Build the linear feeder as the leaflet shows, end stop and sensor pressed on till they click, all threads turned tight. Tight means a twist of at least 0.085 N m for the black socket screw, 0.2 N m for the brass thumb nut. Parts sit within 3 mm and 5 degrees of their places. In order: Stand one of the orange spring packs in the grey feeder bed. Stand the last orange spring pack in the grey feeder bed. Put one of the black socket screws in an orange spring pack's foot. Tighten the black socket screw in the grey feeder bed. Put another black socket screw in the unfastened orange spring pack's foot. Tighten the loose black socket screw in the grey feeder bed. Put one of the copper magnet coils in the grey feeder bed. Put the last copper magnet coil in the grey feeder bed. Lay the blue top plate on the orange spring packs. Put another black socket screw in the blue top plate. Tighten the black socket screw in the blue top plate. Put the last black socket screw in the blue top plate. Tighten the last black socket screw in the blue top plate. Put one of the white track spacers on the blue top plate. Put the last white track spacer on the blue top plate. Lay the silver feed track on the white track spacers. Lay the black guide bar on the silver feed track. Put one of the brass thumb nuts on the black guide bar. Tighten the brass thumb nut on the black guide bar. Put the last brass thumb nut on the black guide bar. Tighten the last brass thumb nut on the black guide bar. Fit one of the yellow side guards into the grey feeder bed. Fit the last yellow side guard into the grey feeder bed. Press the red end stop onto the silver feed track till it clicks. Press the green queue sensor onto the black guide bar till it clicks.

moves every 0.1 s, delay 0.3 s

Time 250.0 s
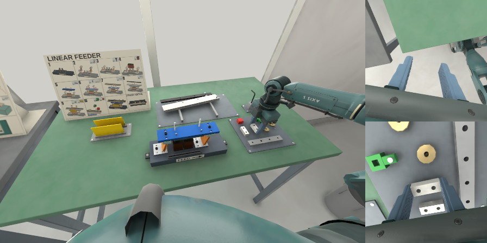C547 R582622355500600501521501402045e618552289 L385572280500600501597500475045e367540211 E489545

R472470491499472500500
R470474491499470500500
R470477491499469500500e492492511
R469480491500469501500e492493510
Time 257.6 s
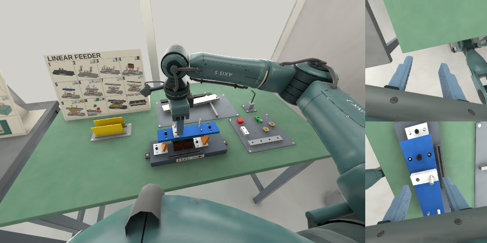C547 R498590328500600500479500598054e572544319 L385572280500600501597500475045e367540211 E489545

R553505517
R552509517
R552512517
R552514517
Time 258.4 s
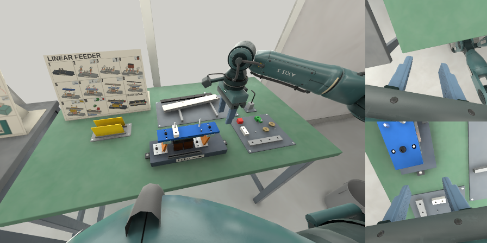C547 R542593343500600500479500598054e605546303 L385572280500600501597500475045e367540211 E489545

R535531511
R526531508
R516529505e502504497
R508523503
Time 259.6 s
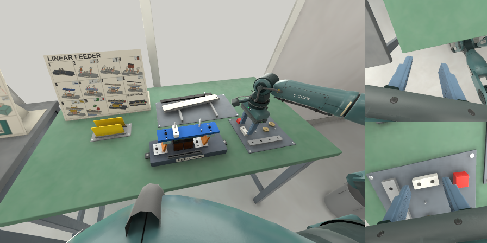C547 R570619352500600500479500598054e615552292 L385572280500600501597500475045e367540211 E489545

R500513500
R500510500
R500506500
hold
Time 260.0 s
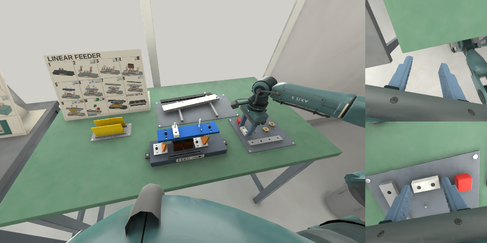C547 R570623352500600500480500598051e615553293 L385572280500600501597500475045e367540211 E489545

hold
R500500500500500500484
hold
hold
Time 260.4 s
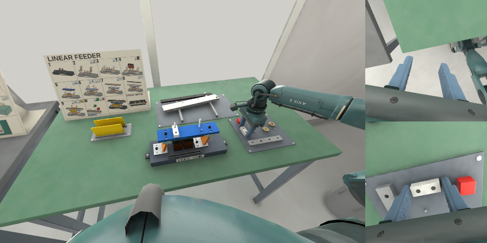C547 R570625352500600500480500598051e614554293 L385572280500600501597500475045e367540211 E489545

hold
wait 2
R500494500
R499487500
R497478500
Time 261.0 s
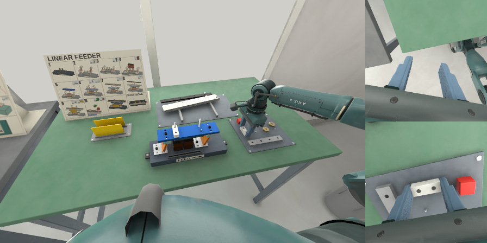C547 R570625352500600500480500598045e614554293 L385572280500600501597500475045e367540211 E489545

R494470498
R485462494
R475458490
R466459487
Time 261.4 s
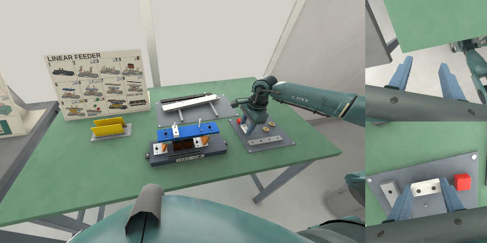C547 R570619352500600500480500598045e615552293 L385572280500600501597500475045e367540211 E489545

R459462485
R455467484e482489519
R453471483
R452475482
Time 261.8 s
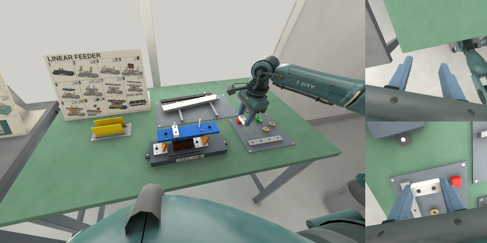C547 R560602348500600500480500598045e613548295 L385572280500600501597500475045e367540211 E489545

R451479481
R454483482
R458488484
R465495487
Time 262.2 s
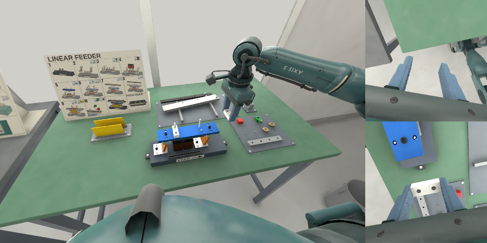C547 R539589341500600500480500598045e604544304 L385572280500600501597500475045e367540211 E489545

R473500490
R484504495
R492506498
R497505499
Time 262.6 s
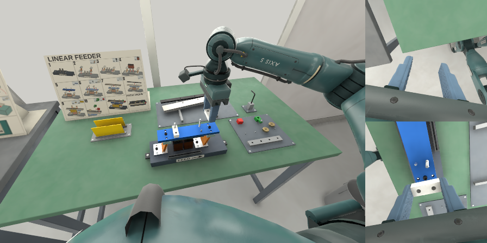C547 R521583333500600500480500598045e592542312 L385572280500600501597500475045e367540211 E489545

hold
hold
hold
hold
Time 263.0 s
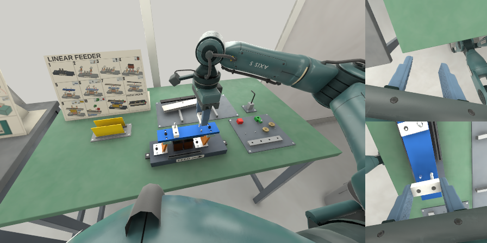C547 R516585332500600500480500598045e588543313 L385572280500600501597500475045e367540211 E489545

R500502500
R500503500500499499500
R500504500
R500504500
R500505500
R500505500e500498500
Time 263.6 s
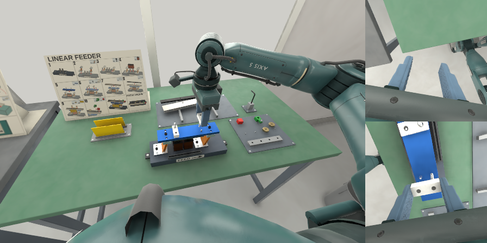C547 R516586331500600500480500598045e588544314 L385572280500600501597500475045e367540211 E489545

R500505500
R500505500
R500505500
R500506500
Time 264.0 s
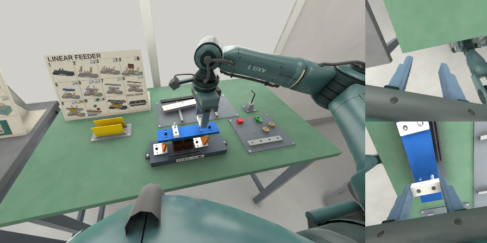C547 R516588331501600500479500598045e588544314 L385572280500600501597500475045e367540211 E489545

R500506500
R500505500
R500505500
R500505500
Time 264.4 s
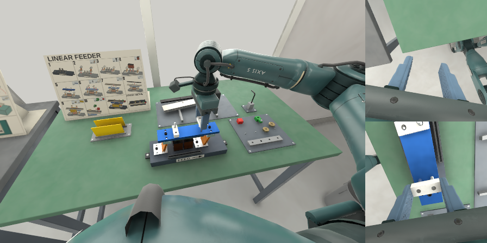C547 R516590332501600500479500598045e588544313 L385572280500600501597500475045e367540211 E489545

R500505500
R500505500
R500505500
R500505500
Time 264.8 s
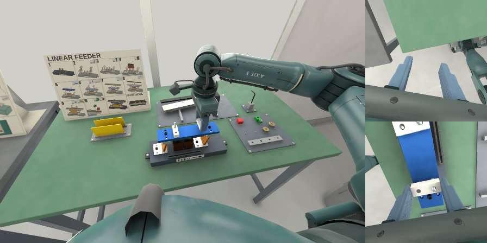C547 R516592331501600500479500598045e589545313 L385572280500600501597500475045e367540211 E489545

R500505500
R500505500
R500504500
R500503500
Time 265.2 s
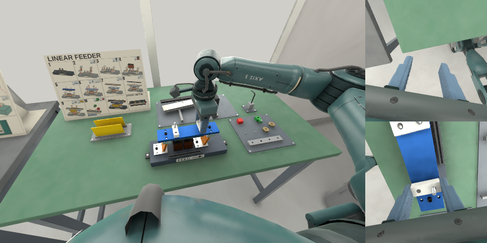C547 R516595332501600500479500598045e589546313 L385572280500600501597500475045e367540211 E489545

R500503500
R500503500
hold
hold
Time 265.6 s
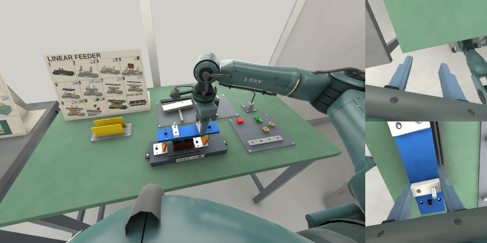C547 R516596332501600500479500598045e589547313 L385572280500600501597500475045e367540211 E489545

R500500500
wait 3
R500500500500500500510
R500500500500500500509
hold
hold
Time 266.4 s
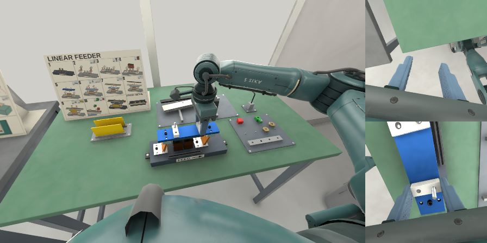C547 R516596332501600500479500598045e589547313 L385572280500600501597500475045e367540211 E489545

R500498500
R500493500
R500487501
R502483503500501500500
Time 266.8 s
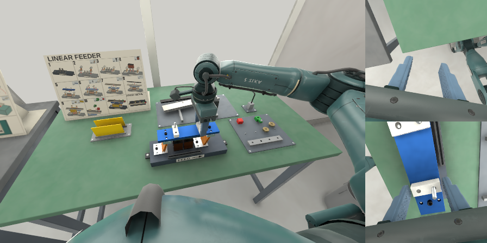C547 R516596331501600500479500598054e589547313 L385572280500600501597500475045e367540211 E489545

R508483509500503500500
R518488520500506500500
R526495530500509500500
R533500538500512500500
